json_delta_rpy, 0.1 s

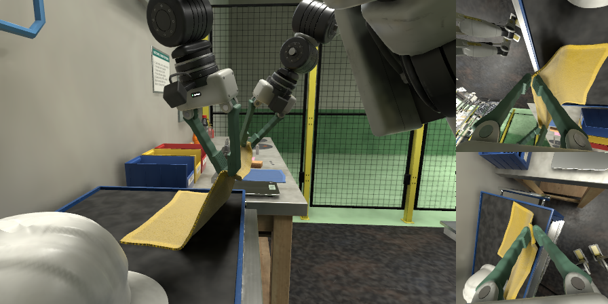R 565 92 1126, 48 21 -85, -29 -88 -37, 5. L 399 301 1121, -6 -33 -94, 93 33 -17, 3. Camera 29 622 1238, 74 -64 -18, -65 -76 0

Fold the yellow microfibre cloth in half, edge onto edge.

{"right": {"position": {"x": -0.5, "y": 0.0, "z": 1.4}, "grip": 0.06}, "left": {"position": {"x": 0.0, "y": -1.1, "z": 0.2}, "grip": 0.05}}
